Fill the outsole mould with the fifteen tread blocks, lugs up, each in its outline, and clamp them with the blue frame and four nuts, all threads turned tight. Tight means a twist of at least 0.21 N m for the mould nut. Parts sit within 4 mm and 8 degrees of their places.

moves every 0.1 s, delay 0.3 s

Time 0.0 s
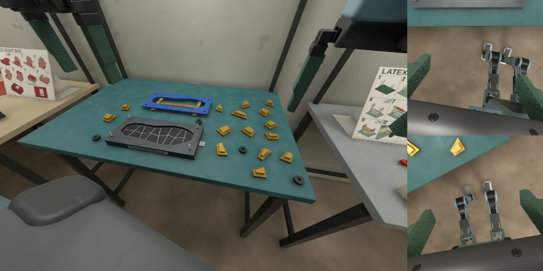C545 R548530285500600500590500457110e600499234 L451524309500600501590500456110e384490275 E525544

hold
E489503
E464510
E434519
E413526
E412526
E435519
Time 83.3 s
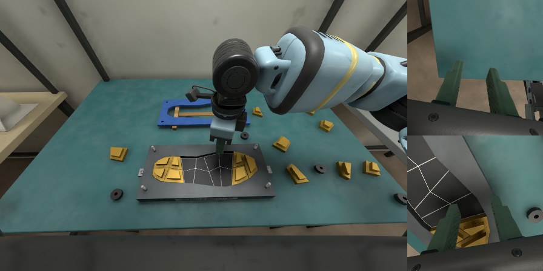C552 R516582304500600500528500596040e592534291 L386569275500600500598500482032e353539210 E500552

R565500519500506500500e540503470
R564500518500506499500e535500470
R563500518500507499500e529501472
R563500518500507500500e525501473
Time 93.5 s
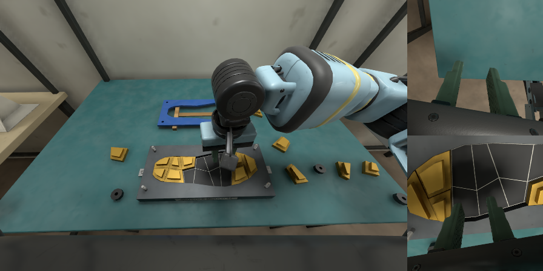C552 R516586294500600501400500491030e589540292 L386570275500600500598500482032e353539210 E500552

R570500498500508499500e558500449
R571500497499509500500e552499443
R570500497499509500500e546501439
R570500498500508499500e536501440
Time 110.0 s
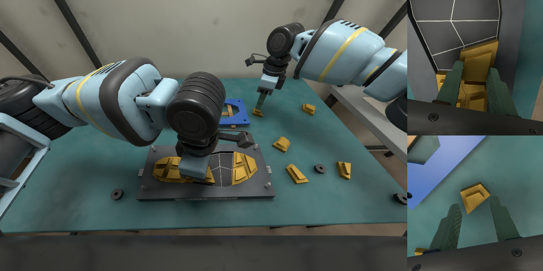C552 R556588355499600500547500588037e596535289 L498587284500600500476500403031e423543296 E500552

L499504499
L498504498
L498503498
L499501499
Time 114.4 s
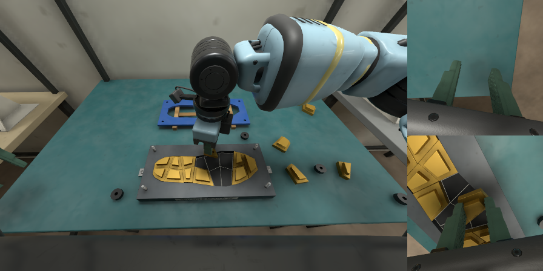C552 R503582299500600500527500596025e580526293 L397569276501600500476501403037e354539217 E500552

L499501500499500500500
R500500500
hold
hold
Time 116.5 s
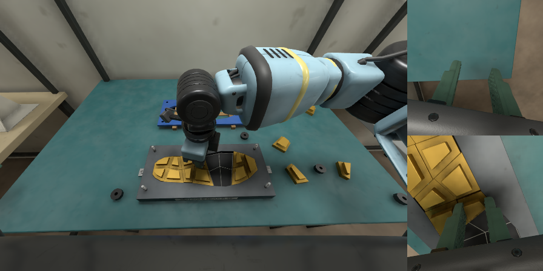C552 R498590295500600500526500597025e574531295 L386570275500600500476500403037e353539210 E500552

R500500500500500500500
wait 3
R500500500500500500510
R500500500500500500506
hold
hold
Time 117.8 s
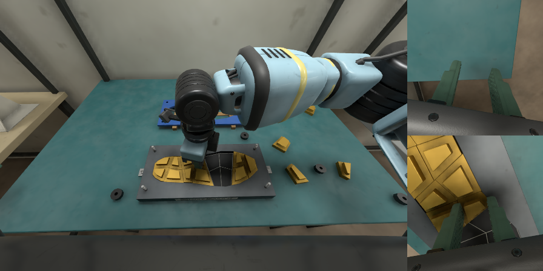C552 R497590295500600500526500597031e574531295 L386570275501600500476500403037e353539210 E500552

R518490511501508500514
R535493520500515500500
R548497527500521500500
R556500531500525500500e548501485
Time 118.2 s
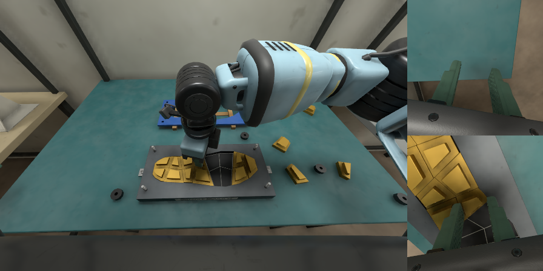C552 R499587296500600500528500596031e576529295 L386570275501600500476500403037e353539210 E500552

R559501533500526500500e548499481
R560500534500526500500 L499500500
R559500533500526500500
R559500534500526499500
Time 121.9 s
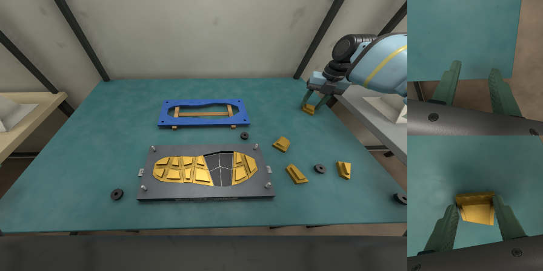C552 R612594360500600500590500457045e608539283 L386570275501600500476500403037e353539210 E500552

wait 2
R499493499500499500500
R495485497500497500500
R484470490500490500500e512481490
R471461482500481500500e517477486
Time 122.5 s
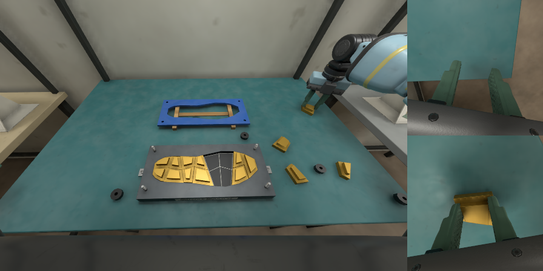C552 R612594360500600500590500457033e608539283 L386570275500600499476500403037e353539210 E500552

R460468474500473500500e519481482
R452482470500469501500
R447493467499465501500
R443497465499462501500
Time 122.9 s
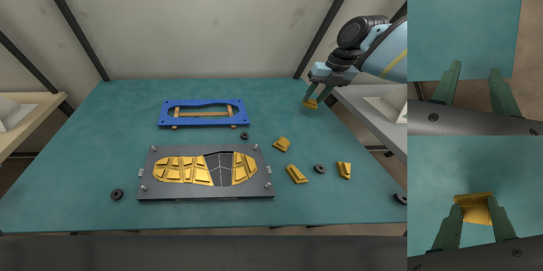C552 R603582355500600501597500476033e613533279 L386570275501600500476500403037e353539210 E500552

R439499463499460500500e502497497
R438499462499460500500e496497503
R439499463499460501500e491496507
R439499463499460501500e486496511
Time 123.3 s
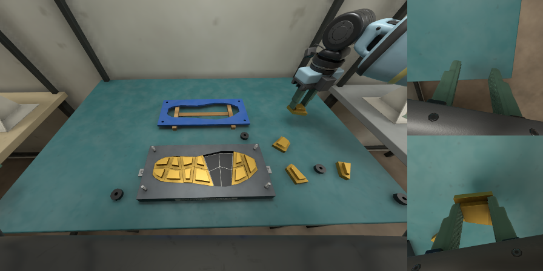C552 R580579340500600500596500528033e618530274 L386570275500600499476500403037e353539210 E500552

R439500463499460501500e482498514
R438499463499460501500e475497518
R439500463499461500500e472497519
R438499463500460500500e464495521
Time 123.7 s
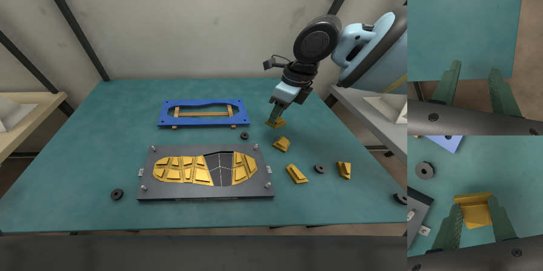C552 R554579324500600500564500577033e615529276 L386570275500600499476500403037e353539210 E500552

R439501463500460501500e459497521
R440501464499461501500e456498520
R448506468499466500500
R458512474500472500500
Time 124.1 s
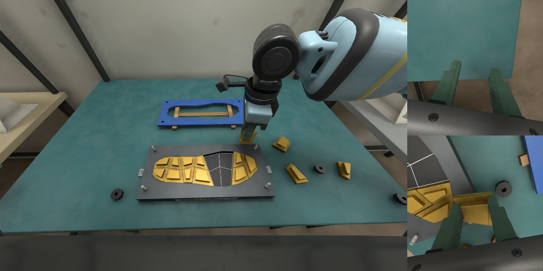C552 R528579309500600500510500599033e603527285 L386570275500600499476499403037e353539210 E500552

R472513483500482501500
R487510492500492501500
R496506497500497500500
hold
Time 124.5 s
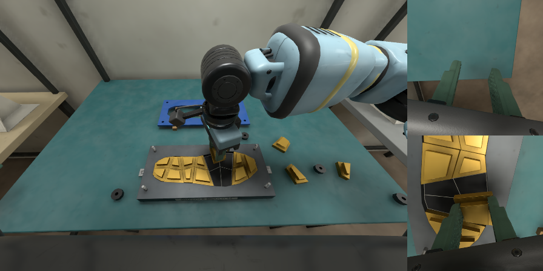C552 R507583296500600500464500593033e585528292 L386570275500600499476500403037e353539210 E500552

R500500500
hold
hold
hold
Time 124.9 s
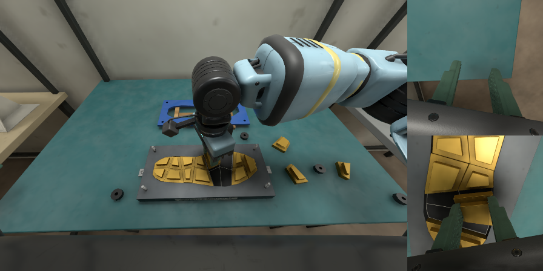C552 R505586295500600500459500591033e581530293 L386570275501600499476500403037e353539210 E500552

R500500501
R501501501
R501502500500501500500
R501502500
R500503500
R500504500
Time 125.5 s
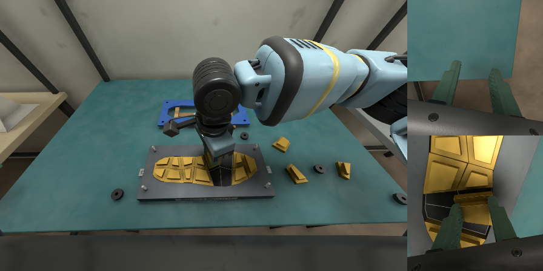C552 R505586295500600500460500592033e582531293 L386570275501600500476500403037e353539210 E500552

R500505500
R500505500
R500505501
R499504502
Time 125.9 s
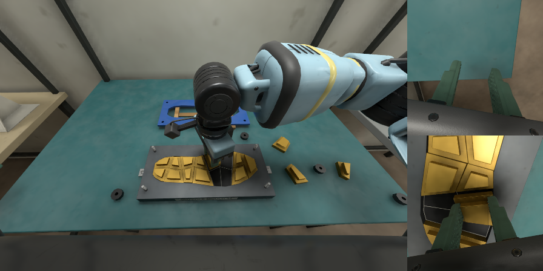C552 R505588295500600500460500592033e582532294 L386570275501600500476500403037e353539210 E500552

R498503503
hold
hold
hold
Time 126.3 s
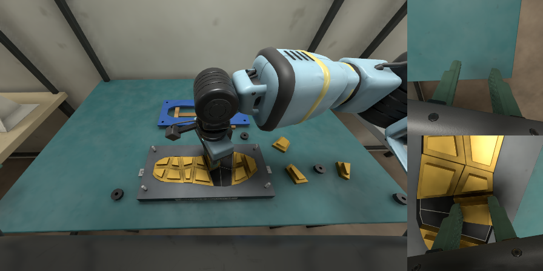C552 R505591296500600500460500592033e582533294 L386570275500600500476500403037e353539210 E500552

R500499500500500500500
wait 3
R500500501500500500510
R500500501500500500506
hold
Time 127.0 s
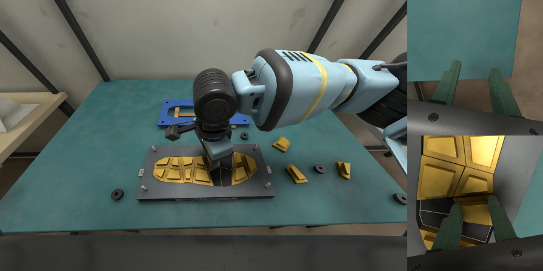C552 R505591296500600499460501592033e581533294 L386570275501600499476500403037e353539210 E500552

hold
hold
hold
R500496500 L503500504500500500540
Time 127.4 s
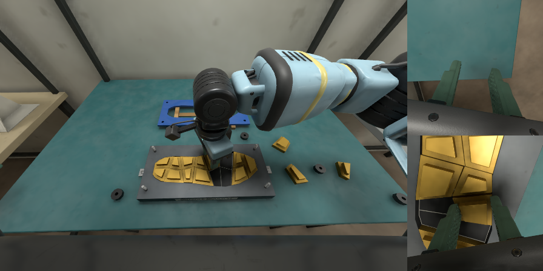C552 R505591296500600499460501592039e581533294 L386570275501600500476500403037e353539210 E500552

R502491501501501500500 L508500509500499500540
R510489501501502500500 L519500522500498500540
R521490500500504500510 L530500535500496500540
R539493499500507500500 L540500546500496501537
R555497497500509500500e554498480 L546501552501495501500
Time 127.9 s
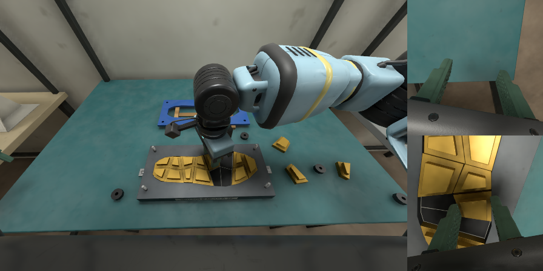C552 R506588296500600500461500592039e582532294 L388570278501600499477500403065e353539212 E500552

R565500496500511500500e561501472 L549501554501495500500e523502572
R568500495499512500500e563503464 L548500554500495500500
R568500495500511500500e561505457 L547499554501495500500e534493561
R568501496500511500500e556506451 L547502554501495500500e538488555
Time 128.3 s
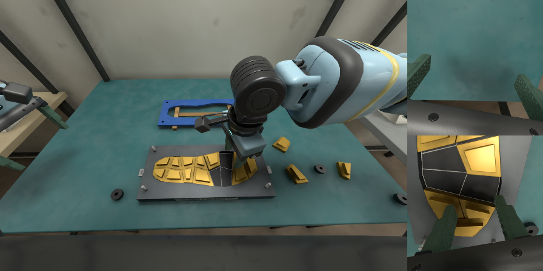C552 R524586295500600501471500596049e597531288 L406570298500600500484500401110e357541239 E500552

R568500496500512500500 L547507554501495500500e541485549
R568500495499512499500 L546514554501494500500e545492546
R568500495499512499500 L546522554501494500500
R568500496500512500500 L544529552501495500500
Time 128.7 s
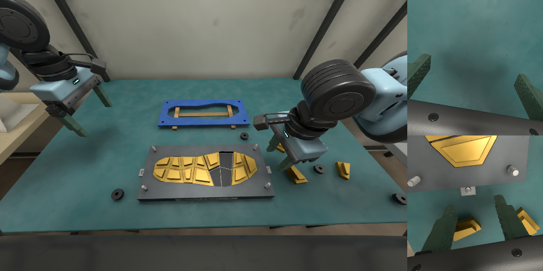C552 R553586293499600501488499599049e623533270 L427571321500600499491499400110e372539266 E500552

R568499497500512500500 L539531546501496500500
R565501496500511499500 L530531536501497500500
R554502496500509499500 L517523522501498500500
R541503497500507499500 L507515511
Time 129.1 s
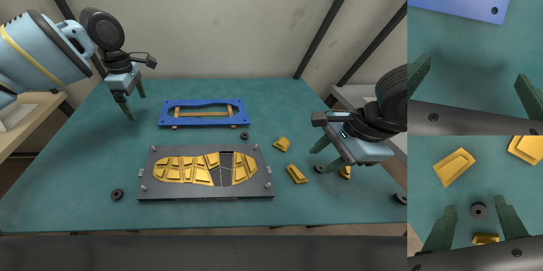C552 R583586291499600501506499600049e640537244 L446580343500600499499499400110e393538285 E500552

R524503498500504499500 L501508504
R510504500
R503503501
hold
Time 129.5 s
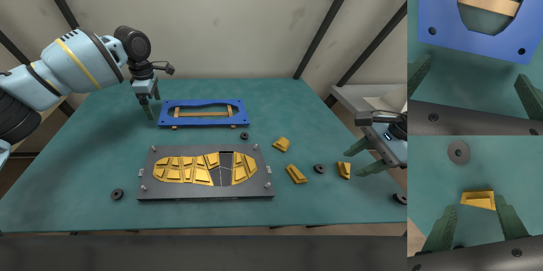C552 R604587289500600500518500598049e645540226 L453589351500600500502500400110e406542291 E500552

L499500500
hold
hold
hold
R499501500
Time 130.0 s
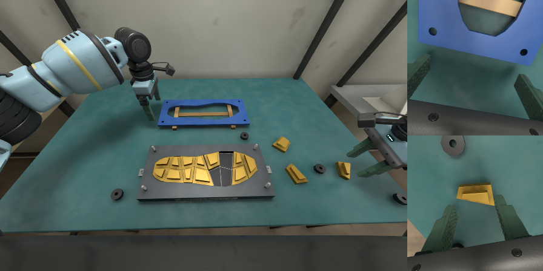C552 R605588290500600501519499598049e645541224 L453589351500600500502500400110e405543291 E500552

R499503500500501501500
R499508500
R499512500
R499514500
R499513500
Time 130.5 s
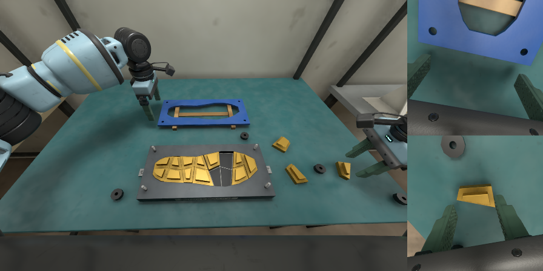C552 R605589290500600501520500598049e645541224 L453589351500600500502500400110e405543291 E500552

R500509500
R500505500
hold
hold
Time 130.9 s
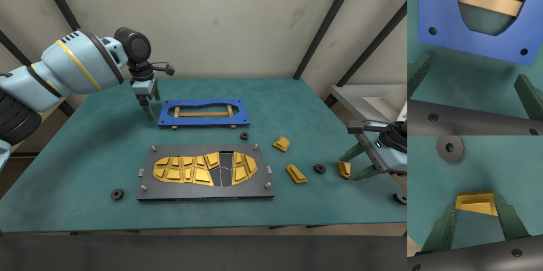C552 R605594290500600500520500598049e645542224 L453589351500600500502500400110e405543291 E500552

R500500500500500500476
hold
hold
hold
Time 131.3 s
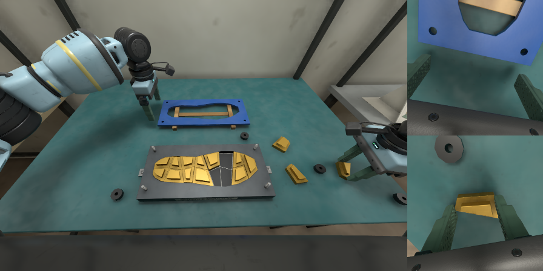C552 R605595290500600500520500598049e645542224 L453589351500600500502500400110e405543291 E500552

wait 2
R499493500
R495484500499499500500
R481471500500496500500
R466462498500493500500e496489524
